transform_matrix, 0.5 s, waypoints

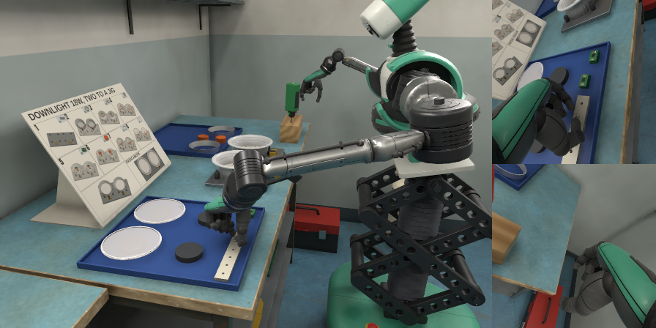R 383 -518 899, 1 -1 -100, 99 -17 1, 35, tips 15 13 125, 15 81 125, 6 43 74, -10 40 66, -22 39 59. L 447 535 796, -1 0 -100, -64 77 0, 6, tips 18 -32 107, 18 -62 108, 7 -43 74, -10 -41 66, -22 -39 59. Base. Camera 263 1178 1229, 22 -91 -36, -97 -24 0
right matrix: 0.170 0.985 0.007 0.383 0.985 -0.170 -0.010 -0.518 -0.009 0.009 -1.000 0.899; gripper: 0.035; thumb: 0.015 0.013 0.125; index: 0.015 0.081 0.125; middle: 0.006 0.043 0.074; ring: -0.010 0.040 0.066; little: -0.022 0.039 0.059
left matrix: -0.767 -0.642 -0.009 0.447 -0.642 0.767 -0.003 0.535 0.009 0.003 -1.000 0.796; gripper: 0.006; thumb: 0.018 -0.032 0.107; index: 0.018 -0.062 0.108; middle: 0.007 -0.043 0.074; ring: -0.010 -0.041 0.066; little: -0.022 -0.039 0.059
base: 0.000 0.000 0.000

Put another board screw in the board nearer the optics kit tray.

right matrix: 0.170 0.985 0.007 0.383 0.985 -0.170 -0.010 -0.518 -0.008 0.009 -1.000 0.899; thumb: 0.015 0.012 0.125; index: 0.015 0.080 0.126; middle: 0.006 0.044 0.075; ring: -0.010 0.041 0.066; little: -0.021 0.039 0.059
left matrix: -0.766 -0.642 -0.008 0.447 -0.642 0.766 -0.003 0.535 0.008 0.003 -1.000 0.793; gripper: 0.000; thumb: 0.018 -0.037 0.107; index: 0.019 -0.056 0.108; middle: 0.006 -0.043 0.074; little: -0.021 -0.039 0.059
